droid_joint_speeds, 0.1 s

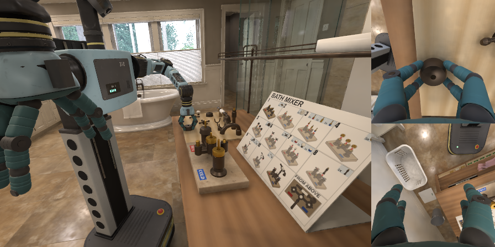R joints -36 85 62 116 -82 115 113, 345 -428 304, 0 0 -100, 0 100 0, 112, tips 19 -66 131, 19 66 131, -19 66 131, -19 -66 131. L joints 74 88 -107 133 66 -67 -106, 303 317 33, 0 0 -100, 91 42 0, 35, tips 19 26 130, 19 -25 131, -19 -25 131, -19 25 131. Torso joints 651. Base. Camera 586 -578 416, -30 89 -36, 95 29 -7

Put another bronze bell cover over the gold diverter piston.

[-0.01, 0.01, -0.01, -0.02, 0.00, -0.01, -0.01, 0.00, 0.000, 0.000, 0.000, 0.000, 0.000, 0.000, 0.000, 0.000, 0.000, 0.000, 0.000, 0.000, 0.23, -0.38, 0.31, 0.12, 0.34, -0.46, 0.36, 0.82, 0.000, 0.000, 0.000, 0.000, 0.000, 0.000, 0.000, 0.000, 0.000, 0.000, 0.000, 0.000, 0.000, 0.000, 0.000, 0.00]
